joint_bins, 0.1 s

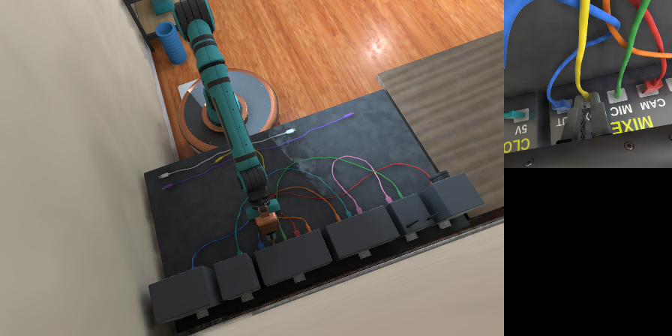R joints -21 8 111 -9 12 10, 812 286 51, 72 25 -65, -33 94 0, 8. Camera 1003 342 1133, -38 -11 -92, -3 99 -11

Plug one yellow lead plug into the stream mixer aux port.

128 129 127 128 128 128 0
